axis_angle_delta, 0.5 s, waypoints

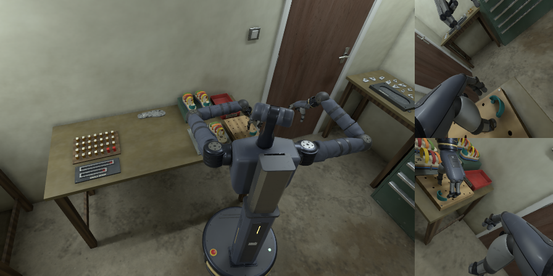R 461 -331 169, 0 0 -100, 82 57 0, 82, tips 15 -2 124, 24 95 125, 6 95 125, -10 41 66, -21 39 59. L 486 -86 57, 0 0 -100, -28 96 0, 59, tips 14 -10 125, 23 -83 125, 6 -84 125, -10 -40 66, -21 -39 60. Base. Camera -714 337 1143, 71 -7 -70, -6 -100 4

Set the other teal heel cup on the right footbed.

right position: 0.0 0.0 0.0; rotation: -0.05 -0.04 1.00 0.1; gripper: 8.2; thumb: 0.0 0.0 0.0; index: 0.0 0.0 0.0; middle: 0.0 0.0 0.0; ring: 0.0 0.0 0.0; little: 0.0 0.0 0.0
left position: -0.6 -0.5 -2.4; rotation: 0.53 0.49 0.69 0.7; gripper: 5.9; thumb: 0.0 -0.1 0.0; index: 0.0 0.0 0.0; middle: 0.0 0.0 0.0; ring: 0.0 0.0 0.0; little: 0.0 0.0 0.0
base: 0.0 0.0 0.0
